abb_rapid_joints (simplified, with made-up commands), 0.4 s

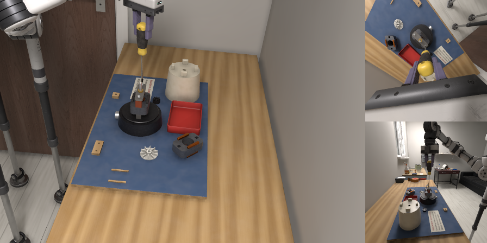R joints 55 116 -67 107 -57 102 -16, 641 52 325, 0 0 -100, -98 21 0, 32. Torso joints 602. Base. Camera 1122 -900 827, -26 75 -61, 92 38 8
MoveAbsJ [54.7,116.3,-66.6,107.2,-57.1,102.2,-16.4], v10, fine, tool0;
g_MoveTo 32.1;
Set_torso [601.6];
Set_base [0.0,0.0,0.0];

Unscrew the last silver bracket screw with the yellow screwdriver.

MoveAbsJ [54.8,117.3,-67.3,106.7,-56.8,101.5,36.1], v10, fine, tool0;
g_MoveTo 0.0;
Set_torso [600.7];
Set_base [-0.1,-0.3,0.0];
